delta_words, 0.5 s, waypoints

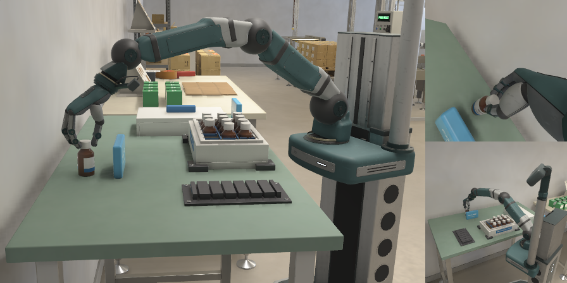R -304 309 1144, 0 100 0, -91 0 -42, 22, tips 15 27 124, 21 63 126, 4 64 126. Base. Camera 393, 0 26 97, 100 -2 0

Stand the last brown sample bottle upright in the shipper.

R right 7 up 43 away 3 close 16t501509498i500493498m500496498 B500500500
